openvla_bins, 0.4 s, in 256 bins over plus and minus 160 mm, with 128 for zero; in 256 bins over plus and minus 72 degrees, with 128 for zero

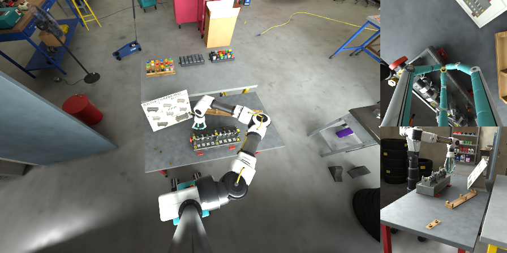R 71 10 1098, 0 45 89, 83 -50 25, 12, tips 0 -12 198, 10 6 199, -12 7 199. Base. Camera 1137, 0 -46 -89

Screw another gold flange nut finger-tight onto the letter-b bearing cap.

188 129 98 128 98 69 0 128 128 128 128 128 128 128 128 128 128 128 128
